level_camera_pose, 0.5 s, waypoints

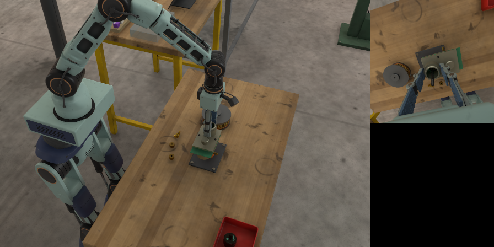R 93 1022 991, -1 100 0, -36 0 -93, 47. Base. Camera 1185, 0 71 70, 100 0 0
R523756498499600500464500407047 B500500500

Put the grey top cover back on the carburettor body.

R523758498499600500464500407038
